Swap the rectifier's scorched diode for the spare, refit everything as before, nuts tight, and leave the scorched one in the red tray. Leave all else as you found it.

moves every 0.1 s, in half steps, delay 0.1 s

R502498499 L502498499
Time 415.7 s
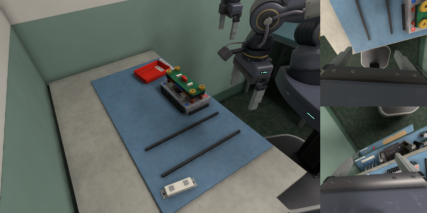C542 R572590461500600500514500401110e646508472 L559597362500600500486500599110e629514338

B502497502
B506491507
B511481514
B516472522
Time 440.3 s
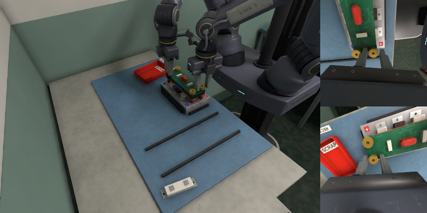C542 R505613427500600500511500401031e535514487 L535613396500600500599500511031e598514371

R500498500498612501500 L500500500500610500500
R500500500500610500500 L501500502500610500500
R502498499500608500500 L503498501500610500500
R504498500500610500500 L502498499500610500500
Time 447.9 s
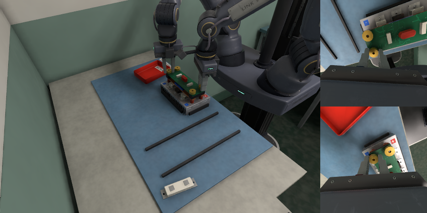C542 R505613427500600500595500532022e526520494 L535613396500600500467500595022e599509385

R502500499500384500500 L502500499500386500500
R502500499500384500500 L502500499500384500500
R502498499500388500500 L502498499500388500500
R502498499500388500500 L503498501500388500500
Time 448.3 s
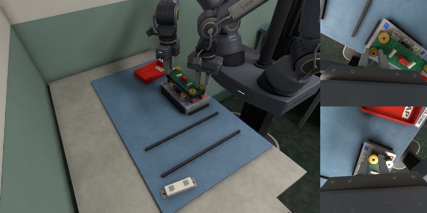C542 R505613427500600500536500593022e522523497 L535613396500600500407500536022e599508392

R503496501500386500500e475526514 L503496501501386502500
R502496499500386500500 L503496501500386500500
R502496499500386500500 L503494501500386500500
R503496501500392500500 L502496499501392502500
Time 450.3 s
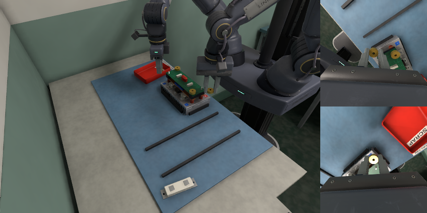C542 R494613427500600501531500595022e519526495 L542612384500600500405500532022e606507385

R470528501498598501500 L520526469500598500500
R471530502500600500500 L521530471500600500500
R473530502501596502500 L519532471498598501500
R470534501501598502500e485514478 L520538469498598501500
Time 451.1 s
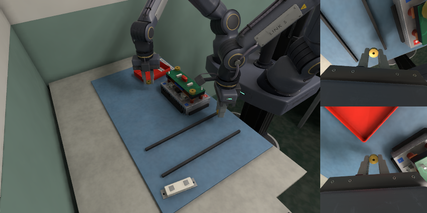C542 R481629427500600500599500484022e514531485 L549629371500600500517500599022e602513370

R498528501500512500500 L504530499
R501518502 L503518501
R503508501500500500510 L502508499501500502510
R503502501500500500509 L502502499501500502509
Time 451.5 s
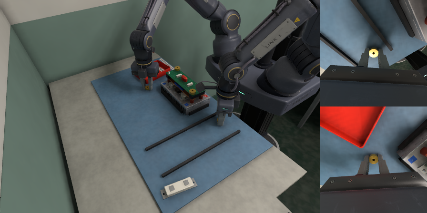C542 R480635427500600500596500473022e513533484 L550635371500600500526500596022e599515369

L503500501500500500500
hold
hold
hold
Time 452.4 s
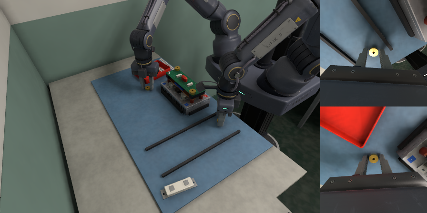C542 R480632427500600500596500472031e514531484 L550632371500600500528500596031e601514369

R525430503500552500500 L488422513500544500500
R536434505500576500500 L479426519500572500500
R543448507500594500500 L472440523500592500500
R543462507500598500500 L471456524500598500500
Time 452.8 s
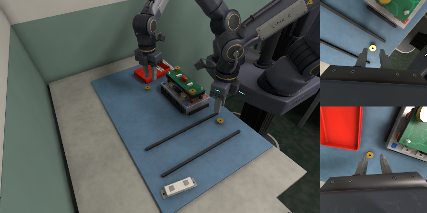C542 R487619428500600500568500427031e524521486 L545617374500600500571500571031e608511369

R545466506500602500500 L471464524500602500500
R548470508500602500500 L471472526500604500500
R546474508500602500500 L469478527500604500500
R543478507500600500500 L469482527501602502500
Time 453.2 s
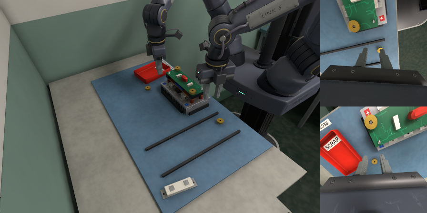C542 R497612430500600500497500400031e534514487 L538610380500600500600500499031e606513367

R545482506500600500500e531482509 L471486524501602502500
R547484506500602500500 L471488526499604503500
R545486506500602500500 L471490526498604501500e469514492
R545488506500600500500 L471492526500600500500e467516493
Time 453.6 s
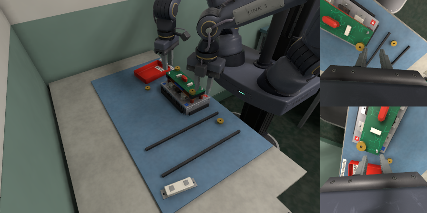C542 R507609431500600500429500430031e542510489 L532607385500600500571500429031e600516364

R543490507500598500500 L471496524500598500500
R536498505500580500500 L477504519500582500500
R527502505500560500500 L482508515501560502500
R516504503500534500500 L491506510501532502500
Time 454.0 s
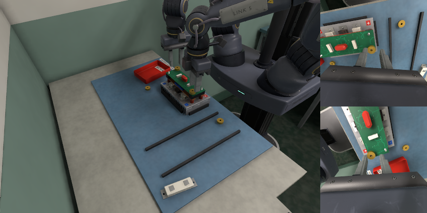C542 R514608432500600500401500483031e547508490 L526608390500600500517500401031e594520362

L499500503500510500500
hold
hold
R501508502 L503510501
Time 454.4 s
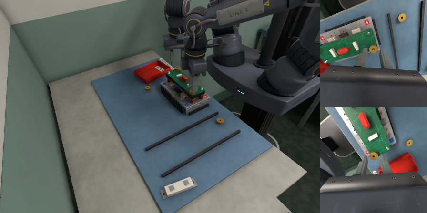C542 R515608432500600500401500488031e547508490 L526608390500600500512500401031e593521362

R503518503 L503518501
R503522503 L503522501
R500520500 L503520501
R500514500 L502514499
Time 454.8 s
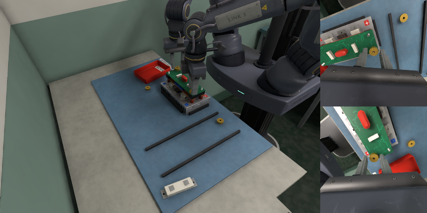C542 R515613432500600500401500488031e546508488 L526613390500600500512500401031e591522362

R501508502 L500506500
L501502502
R503500501
hold
R502498499500500500469 L503498501500500500469
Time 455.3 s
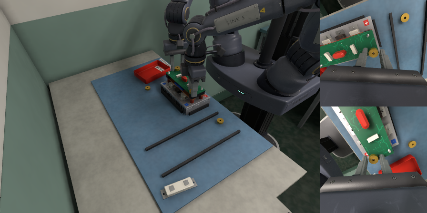C542 R515614432500600500401500488031e546509487 L526614390500600500512500401031e591522362

hold
R503500501
hold
hold
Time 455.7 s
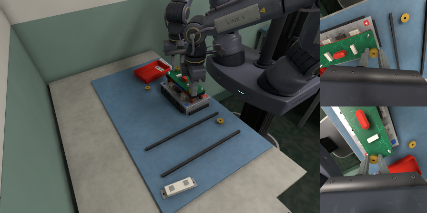C542 R515614432500600500401500488022e545509487 L526614390500600500512500401022e591522362

hold
L502500499
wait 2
R503500501500454500500 L502500499500454500500
R503500501500406500500 L502500499500406500500
R503500501500388500500 L502500499500390500500
R501500502500388500500 L502500499500388500500
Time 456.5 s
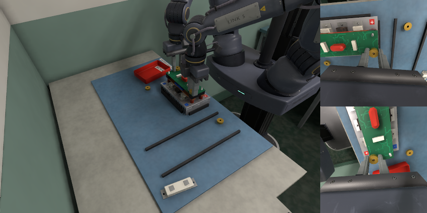C542 R515614432500600500416500446022e544509489 L526614390500600500554500416022e591520365

R501500502500388500500 L502500499500388500500
R501500502500388500500 L502500499500386500500
R501500502500390500500 L502500499500390500500
R501500502500388500500 L502500499500388500500
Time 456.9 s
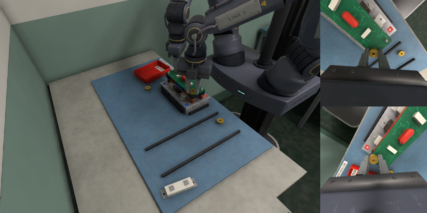C542 R515614432500600500484500401022e541510491 L526614390500600500599500484022e592517371

R501500502500386500500 L502500499500386500500
R501500502500388500500 L502500499500388500500
R503500501502390499500e481510512 L504500499500390500500
R502500499502388499500 L504500499500388500500
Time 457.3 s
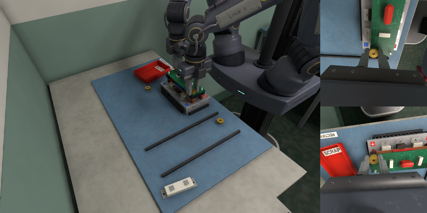C542 R515614432500600500564500423022e538512493 L526614390499600500577500564022e592515378

R502500499500388500500 L504500500500388500500
R502500499500390500500 L504500500500392500500
R502500499500390500500 L504500500502390499500
R502500499500390500500 L504500500502388499500
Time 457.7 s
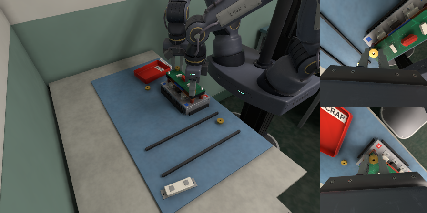C542 R515614432500600500600500498022e535514496 L525614390500600500503500600022e592513384

R502500499500390500500 L504500500500392500500
R503500501500386500500 L503500501500388500500e495494543
R503500501500388500500 L503500501502388499500
R503500501500390500500 L503500501500390500500
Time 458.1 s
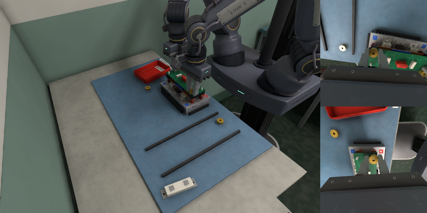C542 R515614432500600500568500573022e532516498 L526614390500600500427500568022e591512393

R503500501500392500500e477518513 L503500501500392500500
R503500501500388500500 L503500501500388500500
R503500501500388500500 L503500501500388500500
R503500501500388500500 L503500501500388500500
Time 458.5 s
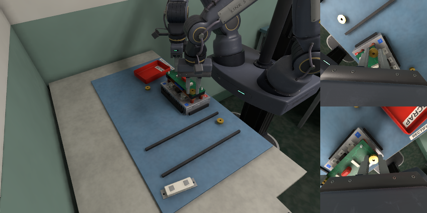C542 R515614432500600500492500600022e528519501 L526614390500600500400500491022e590512401

R503500501500388500500 L503500501500388500500
R503500501500396500510 L503500501500396500510
R503500501500432500509 L503500501500434500509
R503500501500482500500 L503500501500484500500
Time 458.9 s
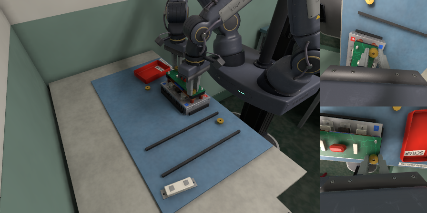C542 R515614432500600500424500565022e524523503 L526614390500600500435500424022e589513409

R503500501500544500500 L503500501500544500500
R503500501500592500500 L502498499500590500500
R502498499500608500500 L502498499500608500500
R502498499500612500500 L502498499501614502500
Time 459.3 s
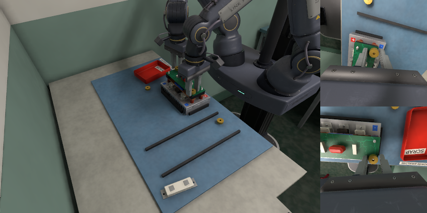C542 R515614432500600500455500590031e528520501 L526614390500600500411500455031e590512403

R502498499501614502500 L502498499501614502500
R504498499501614502500 L502498499500612500500
R502498499500612500500e512492491 L502500499500612500500
R503498501500610500500 L502500499500610500500
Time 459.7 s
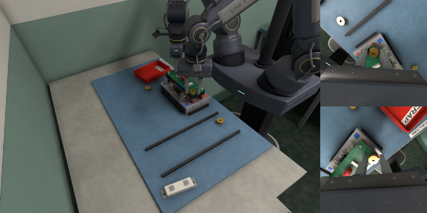C542 R515614432500600500539500592031e531517498 L526614390500600500408500539031e591512393

R503498501500610500500 L503498501500608500500
R502498499500610500500 L503498501500610500500
R502500499500610500500 L502500499500610500500
R502500499500610500500 L502498499500610500500
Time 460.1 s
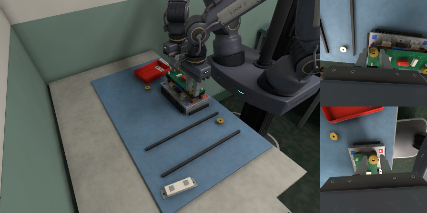C542 R515614432500600500591500542031e534515497 L526614390500600500458500591031e591512387

R503498501500612500500 L503498501500612500500
R503498501501610502500 L503498501501610502500e500506477
R502498499501612502500 L502500499501612502500
R502498499500610500500 L502500499498610501500
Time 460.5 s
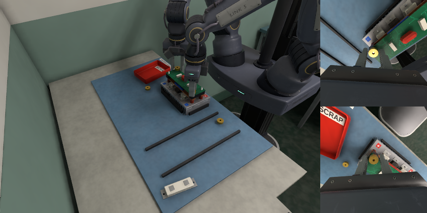C542 R515614432500600500587500451031e538512493 L526614390500600500549500587031e592514379

R502498499500612500500 L502500499498612501500
R503500501500610500500 L501498502500610500500
R503500501498608501500 L503498501500608500500
R501498502498610501500 L503500501500610500500
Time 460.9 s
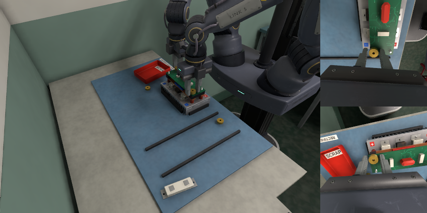C542 R515614432500600500521500402031e541511491 L526614390500600500598500521031e592516373

R503498501500612500500 L503500501500612500500
R502498499500610500500 L502498499500610500500
R502500499500612500500e505498492 L502498499500612500500
R500500500500612500500 L501500502500610500500
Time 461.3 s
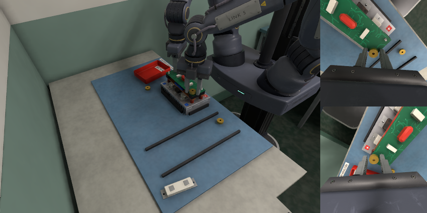C542 R515614432500600500441500419031e543510489 L526614390500600500580500440031e591520366

R501498502500610500500 L501500502500608500500
R503498501501600502469 L502498499501600502469
R503498501501562502500 L502498499501562502500
R503500501500524500500 L503500501500524500500
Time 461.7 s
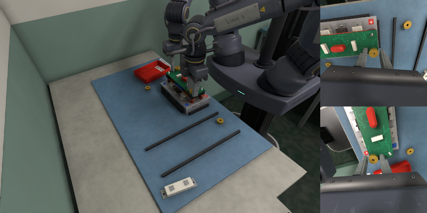C542 R515614432500600500401500483029e546509487 L526614390500600500517500401031e591522361

L501500502500506500500
hold
hold
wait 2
R503500501500454500500 L503500501500454500500
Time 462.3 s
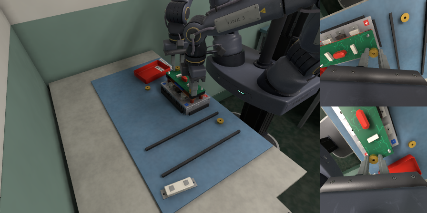C542 R515614432500600500401500488022e546509487 L526614390500600500512501401022e591523361

R503500501500406500500 L503498501500406500500
R503500501500392500500 L503498501500390500500
R503500501500388500500 L502500499500386500500
R503500501500388500500 L502500499500388500500
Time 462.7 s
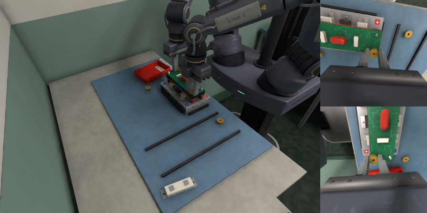C542 R515614432500600500429500430022e543510489 L526614390500600500570501429022e592519366

R503500501502388499500 L502498499500388500500
R503500501502388499500 L502498499500390500500
R503500501502386499500 L502498499500388500500
R503500501502388499500 L502498499500390500500
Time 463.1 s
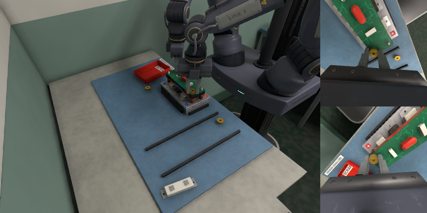C542 R515614432500600500506500400022e541511492 L526614390499600500600501506022e592516373

R503500501502390499500 L503500501500390500500
R503500501502390499500e478510510 L503500501502390499500
R503500501502390499500 L503498501502390499500
R503500501500390500500 L503498501500390500500
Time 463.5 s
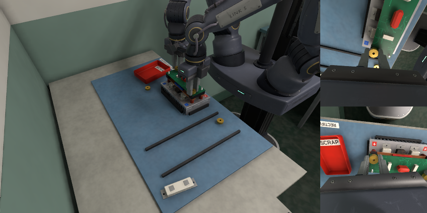C542 R515614432500600500578500438022e537513494 L526614390500600500562500578022e592514379

R503500501500388500500 L503498501500388500500e497492537
R503500501500388500500 L503500501502388499500
R503500501500388500500 L503500501502388499500
R502500499500388500500 L503500501500388500500
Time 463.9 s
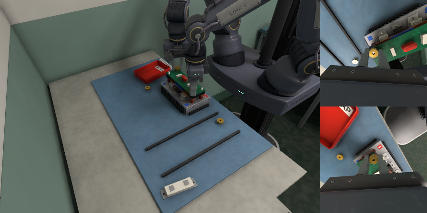C542 R515614432500600500598500517022e535514496 L526614390500600500483500598022e592512386

R502500499500388500500 L503498501500388500500
R503500501500388500500 L503498501500388500500
R503500501500388500500 L503498501500388500500
R503500501500388500500 L503498501500388500500
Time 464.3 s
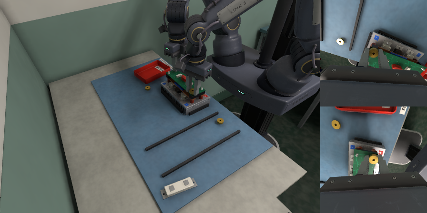C542 R515614432500600500552500586022e532517499 L526614390500600500414500552022e591512394

R503500501500390500500e476518511 L503500501500390500500
R503500501500388500500 L503500501500390500500
R503500501500388500500 L503500501500390500500
R503500501500388500500 L503500501500390500500e491506550
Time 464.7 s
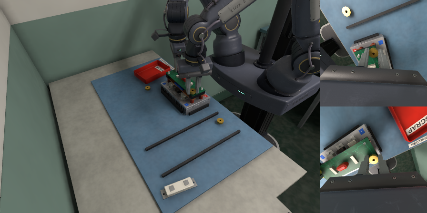C542 R515614432500600500470500595022e527520501 L526614390500600500405500470022e590512403

R503500501500398500510 L503498501500398500510
R503500501500434500509 L503498501500432500509
R503500501500484500500 L503498501500484500500
R503500501500544500500 L503500501500544500500
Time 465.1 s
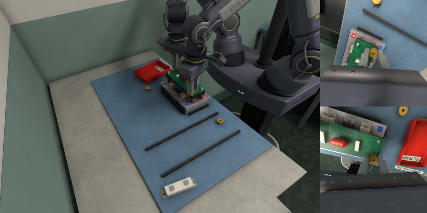C542 R515614432500600500422500562022e525522503 L526614390500600500438500421025e589513409

R503500501500592500500 L502500499500592500500
R501498497500608500500 L503498497500610500500
R502498499501610502500 L501498497501610502500
R502498499501612502500 L502498499501612502500
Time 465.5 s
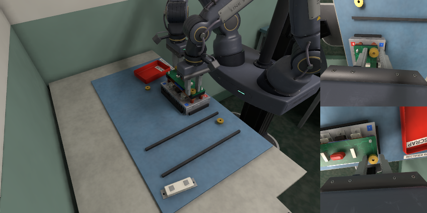C542 R515614432500600500476500597031e529519500 L526614390500600500403500476031e590511400

R502498499500612500500 L503498501500610500500
R502498499498612501500 L503498501500610500500
R503498501500612500500e512492491 L502500499500612500500
R503498501500612500500 L502500499500612500500
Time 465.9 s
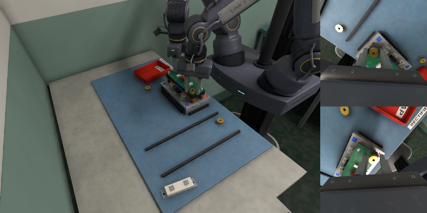C542 R515614432500600500557500582031e533516498 L526614390500600500418500557031e591512391

R502498499500610500500 L502498499498610501500
R502498499500608500500 L503498501498608501500
R502500499500610500500 L503500501500610500500
R502500499501610502500 L502500499500610500500
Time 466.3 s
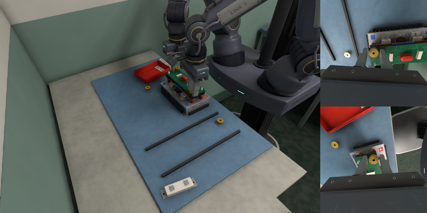C542 R515614432500600500599500512031e536514495 L526614390500600500488500599031e592513384

R503498501500612500500 L502498499500612500500
R503498501500610500500 L503498501500610500500
R503498501500610500500 L503498501500610500500
R502498499500610500500 L502500499500610500500
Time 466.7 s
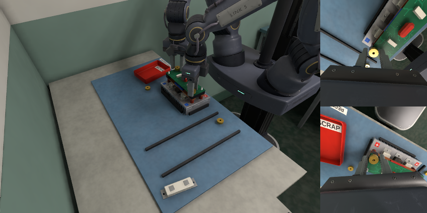C542 R515614432500600500575500434031e539512493 L526614390500600500566500575031e592515377

R502498499500614500500 L503500501500612500500
R502500499500612500500 L503500501500612500500
R503500501500612500500 L503498501500612500500
R503498501501610502500e506496493 L500498500500610500500
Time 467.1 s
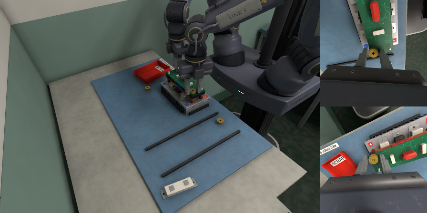C542 R515614432500600500500500400031e542510491 L526614390500600500600500499031e592517370

R503498501501610502500 L500498500500610500500
R503500501500610500500 L503500501500610500500
R500500500498610501500 L503500501498610501500e499512481
R500498500498610501500 L503500501501610502500
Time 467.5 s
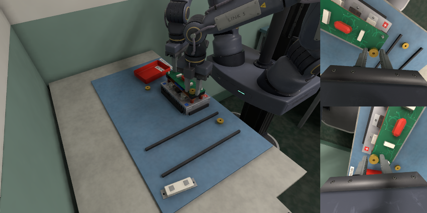C542 R515614432500600500425500434031e544509489 L526614390500600500566500425031e591520365

R503498501500600500469 L503498501500600500469
R503498501500564500500 L502498499500564500500
R503498501500524500500 L500498500500524500500
hold
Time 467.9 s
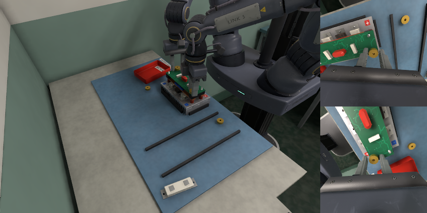C542 R515614432500600500401500487024e546509488 L526614390500600500512500401023e591522361

hold
hold
hold
R503500501500454500500 L502500499500452500500
R503500501500406500500 L502500499500406500500
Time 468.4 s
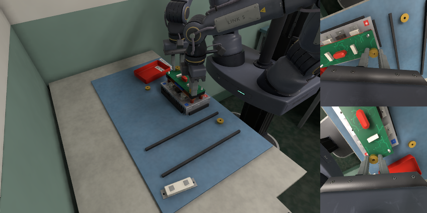C542 R515614432500600500403500474022e545509488 L526614390500600500525500403022e591522362

R503500501500390500500 L502500499500390500500
R503500501500390500500 L502500499500388500500
R503500501500388500500 L502500499500386500500
R503500501500390500500 L502500499500390500500
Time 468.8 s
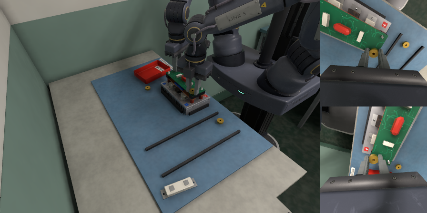C542 R515614432500600500455500411022e543510490 L526614390500600500589500455022e592518368

R503500501500390500500 L502500499500390500500
R503500501500388500500 L502500499500388500500
R503500501500388500500 L502500499500390500500
R503500501500388500500 L504500499500390500500
